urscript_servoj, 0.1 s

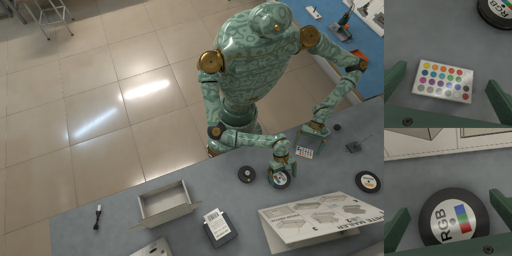R joints 65 13 -73 83 50 -90 -90, 613 -32 50, 61 3 -79, 6 -100 1, 110. L joints 61 56 -85 116 41 -44 -126, 502 160 32, 57 -43 -70, -61 -79 0, 110. Torso joints 300. Base. Camera 792 -487 1206, -45 8 -89, 28 96 -6
servoj([1.1355, 0.2353, -1.2731, 1.4573, 0.8674, -1.5725, -1.5656]) # right
rq_move(0) # right
servoj([1.0724, 0.9755, -1.4793, 2.0222, 0.7140, -0.7628, -2.1935]) # left
rq_move(0) # left
set_torso([0.300])
set_base([0.000, 0.000, 0.0000])

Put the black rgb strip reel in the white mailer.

servoj([1.1204, 0.2182, -1.2948, 1.3838, 0.8136, -1.4806, -1.5995]) # right
servoj([1.0590, 0.9441, -1.4819, 1.9763, 0.6916, -0.7433, -2.1984]) # left
